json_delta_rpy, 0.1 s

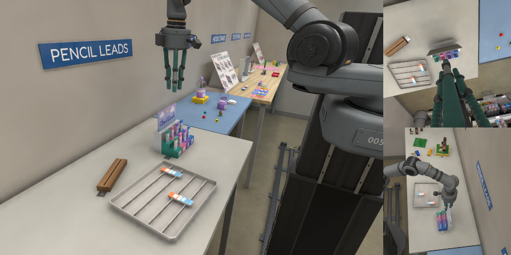R -73 -583 1077, 0 -1 -100, -86 -51 1, 30. Base. Camera 639 -190 1293, -83 -36 -43, -43 90 5

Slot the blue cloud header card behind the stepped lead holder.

{}
